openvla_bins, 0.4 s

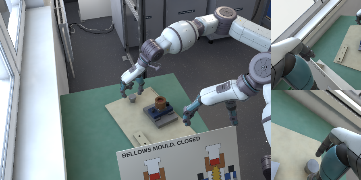R -17 18 1411, 4 75 66, -97 20 -17, 35, tips 21 20 154, 21 96 155, 9 55 92. L 239 93 879, 4 76 65, 99 6 -13, 119, tips 21 14 152, 30 -130 154, 6 -130 154. Camera 998, -4 -76 -65

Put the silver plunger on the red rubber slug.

128 135 134 128 128 128 56 128 133 128 129 123 128 128 128 128 128 128 128 128 128 128 255 128 128 128 128 128 128 128 128 128
